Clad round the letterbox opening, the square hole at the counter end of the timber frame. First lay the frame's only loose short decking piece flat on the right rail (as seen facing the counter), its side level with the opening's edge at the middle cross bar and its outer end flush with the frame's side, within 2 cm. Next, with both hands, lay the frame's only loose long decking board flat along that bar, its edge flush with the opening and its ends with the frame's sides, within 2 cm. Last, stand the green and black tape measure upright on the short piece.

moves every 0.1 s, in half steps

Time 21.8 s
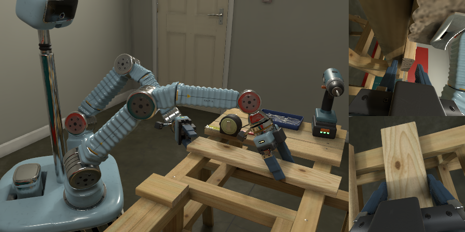C522 R582631459548582468445500417090e475589494 L516630503529500404500400500042e448589606

R487496510502500501500
hold
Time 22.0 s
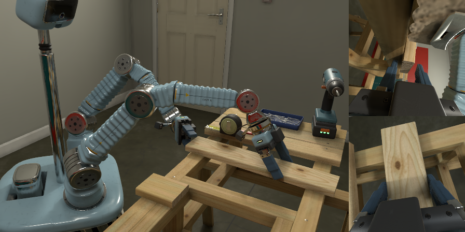C522 R581631460548582468445500417090e474588494 L516630503529500404500400500042e448589606

hold
R496496502
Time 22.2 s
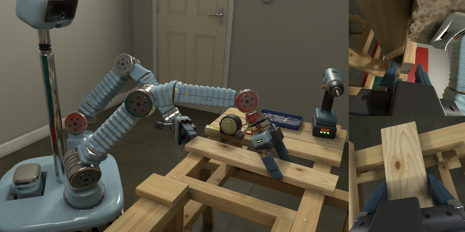C522 R581631460548582468445500417090e474588494 L516630503529500404500400500042e448589606

L497498500500500500460
L497498500500500500460
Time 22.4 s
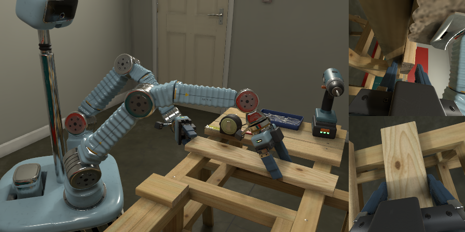C522 R581631460548582468445500417090e474588494 L516630503529500404500400500034e448589606

L497498500500500500466
L499494502
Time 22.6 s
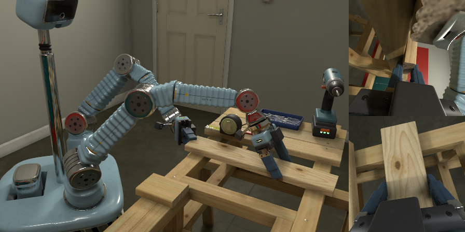C522 R581631460548582468445500417090e474588494 L516631503529500404500400500022e448589606

hold
R497492500 L499490502
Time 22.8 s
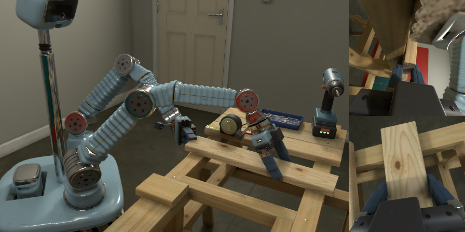C522 R581631460548582468445500417090e474588494 L516631503529500404500400500022e448589606

R497488500 L499486502
R497482500 L499482502
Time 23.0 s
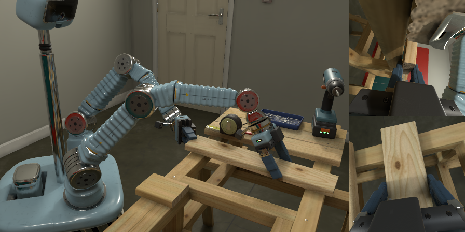C522 R581630460547582469445500417090e474589494 L516630503529501404500400500022e448589606

R497480503 L499482502
R497480503 L497482500498500499500
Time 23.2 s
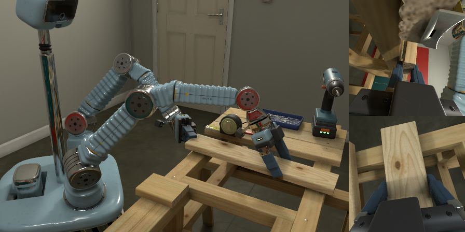C522 R581629460547582469445500417090e474589494 L516629503529501404500400500022e447588606

R499480502 L497482500
R497482500 L497484500
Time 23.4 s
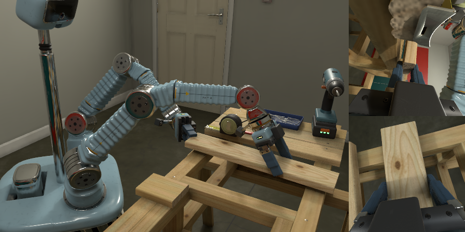C522 R581628460547582469445500417090e475589494 L516627503529500404500400500022e447588606

R497486500 L499488502
hold
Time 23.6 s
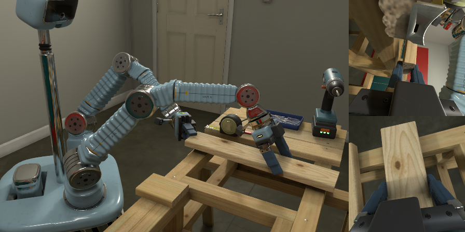C522 R581627460547582469445500417090e475589494 L516626503529500404500400500022e446587606

hold
hold
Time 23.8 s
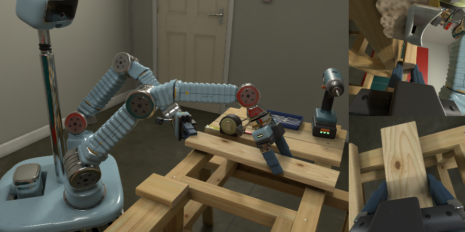C522 R581627460547582469445500417090e475589494 L516626503529500404500400500022e446587606

R489494486 L487496484
R478492470500498497500 L477494465498498499500
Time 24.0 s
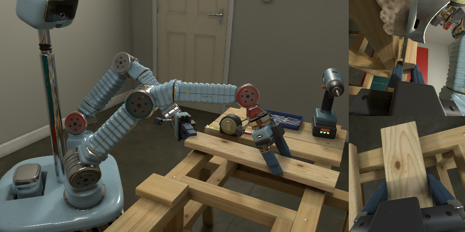C522 R580627459547582469445500416090e474589493 L515626501529500404500400500022e446587606

R469490452500496497500 L466492444
R464490443 L460490434498498499500
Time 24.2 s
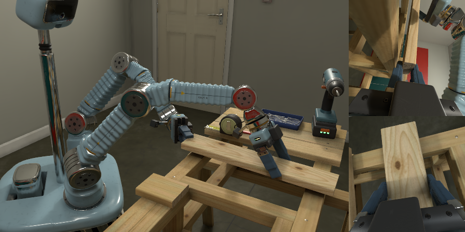C522 R577626454548582469446500416090e472587491 L512626495531500405500400500022e446587603

R457490432500496500500 L451490421498498499500
R451488424500494500500 L445490412500496500500
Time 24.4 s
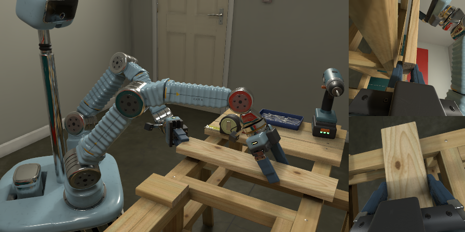C522 R573626446549582470447500415090e468585487 L507625487532500405500400500022e445586599

R449490420 L442492406
R449492420500496500500 L445496409500498500500
